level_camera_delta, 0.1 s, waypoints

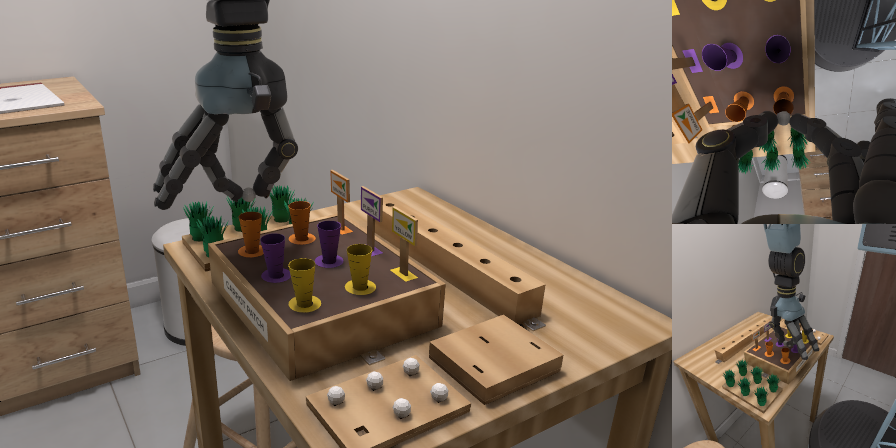R -121 304 799, 0 100 0, -94 0 -34, 14, tips 0 -20 176, 30 114 166, 0 17 178, -30 110 168. Camera 472, 0 42 91, 100 0 0

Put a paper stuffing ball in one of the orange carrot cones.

R500518501499500499486t500504499i500500500m500494499
